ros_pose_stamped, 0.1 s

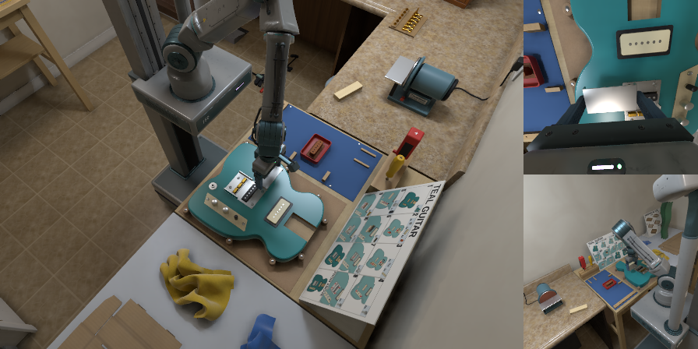R 482 -124 93, 1 0 -100, -1 -100 0, 90. Base. Camera 748 -555 988, -28 41 -87, 82 58 1
pose: {position: {x: 0.4818, y: -0.1237, z: 0.0933}, orientation: {x: -1.000, y: 0.005, z: -0.003, w: 0.002}}
gripper: {position: 0.0903}
base: {forward: 0.0000, left: 0.0000, turn_left: 0.000}

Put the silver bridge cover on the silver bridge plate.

pose: {position: {x: 0.4425, y: -0.1639, z: 0.0957}, orientation: {x: -1.000, y: 0.005, z: -0.003, w: 0.002}}
gripper: {position: 0.0803}
